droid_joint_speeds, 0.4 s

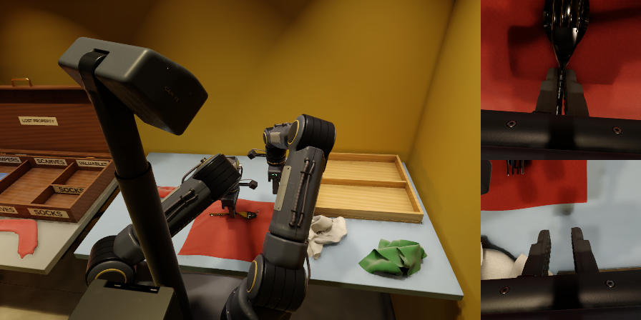R joints -6 41 3 83 -25 62 -69, 539 -167 892, 0 0 -100, 100 0 0, 22. L joints -61 78 -63 87 -127 -59 80, 486 -5 798, 0 0 -100, -100 1 0, 7. Torso joints 465. Base. Camera -358 -233 1634, 81 17 -56, 16 -98 -7

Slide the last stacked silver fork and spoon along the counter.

[0.00, 0.00, 0.00, 0.00, 0.00, 0.00, 0.00, 0.80, 0.00, 0.01, 0.01, 0.01, 0.01, 0.01, 0.00, 0.80, 0.000, 0.000, 0.000, 0.000]
